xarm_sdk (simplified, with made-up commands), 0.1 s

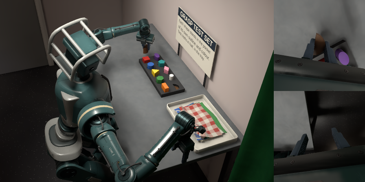R 336 -438 164, -1 2 -100, 17 -99 -2, 65. L 548 505 73, 17 21 -96, 75 -66 -1, 25. Base. Camera -113 -1163 1247, 25 71 -66, 94 -33 0
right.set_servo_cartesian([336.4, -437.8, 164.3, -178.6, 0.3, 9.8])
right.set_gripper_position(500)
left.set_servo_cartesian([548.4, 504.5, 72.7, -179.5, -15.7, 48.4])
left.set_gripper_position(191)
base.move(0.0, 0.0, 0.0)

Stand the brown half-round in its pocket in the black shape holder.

right.set_servo_cartesian([336.2, -437.9, 164.3, -178.6, 0.3, 9.8])
left.set_servo_cartesian([548.3, 504.4, 75.9, -179.5, -15.7, 48.4])
left.set_gripper_position(3)
